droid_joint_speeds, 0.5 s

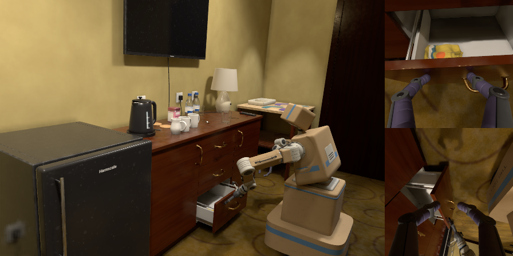R joints 73 51 -58 121 -63 -20 -35, 447 -165 364, 26 51 -82, -97 14 -22, 33, tips 0 -25 146, 0 25 147. L joints 97 45 -128 111 -3 -58 -152, 509 276 264, 66 0 -75, 0 -100 0, 72, tips 0 44 146, 0 -44 146. Torso joints 8. Base. Camera -396 2066 1232, 56 -80 -22, -81 -58 5

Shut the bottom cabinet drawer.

[0.00, 0.00, 0.00, 0.00, 0.00, 0.00, 0.00, 0.74, 0.000, 0.000, 0.000, 0.000, 0.000, 0.000, -0.03, -0.17, -0.09, -0.35, 0.37, 0.11, -0.16, 0.47, 0.000, 0.000, 0.000, 0.000, 0.003, 0.000, 0.000, 0.000, 0.000, 0.000]
